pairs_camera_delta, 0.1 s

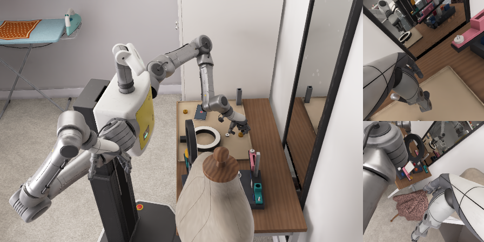R -246 167 1264, -5 88 48, 88 -19 43, 104, tips 9 -10 133, 25 112 135, 7 113 135, -11 113 131. L 311 70 2043, 5 77 64, -100 3 4, 23, tips 15 -24 122, 17 -78 124, 7 -47 80, -11 -43 71. Base. Camera 1515, -4 -76 -65

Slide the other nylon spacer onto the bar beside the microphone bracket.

R: position x=+0 y=+0 z=+0 thumb thumb_x=+0 thumb_y=+0 thumb_z=+0 index index_x=+0 index_y=+0 index_z=+0 middle middle_x=+0 middle_y=+0 middle_z=+0 ring ring_x=+0 ring_y=+0 ring_z=+0 | L: position x=-13 y=-17 z=+36 rotation rx=+0.4 ry=+7.1 rz=+6.3 grip=-1 thumb thumb_x=+0 thumb_y=+0 thumb_z=+0 index index_x=+0 index_y=+0 index_z=+0 middle middle_x=+0 middle_y=+0 middle_z=+0 ring ring_x=+0 ring_y=+0 ring_z=+0 | base forward=+0 left=+0 turn_left=+0.0
